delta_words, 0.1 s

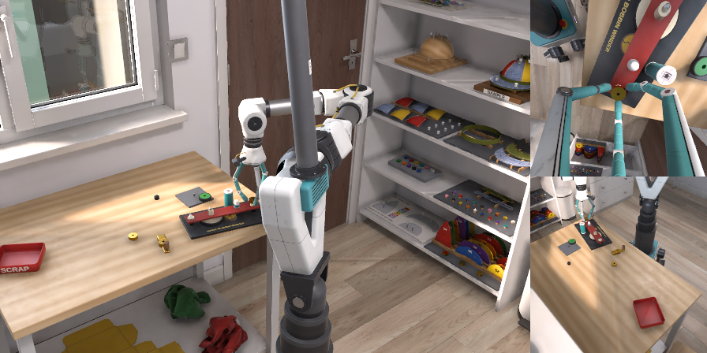R -31 1015 1671, 0 100 0, -34 0 94, 33, tips 0 -23 199, 20 12 200, -20 11 200. Base. Camera 1854, 0 49 87, 100 -1 0

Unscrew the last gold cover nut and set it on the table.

R right 0 cw 35 open 2t500499500i501501500m499500500 B500500500
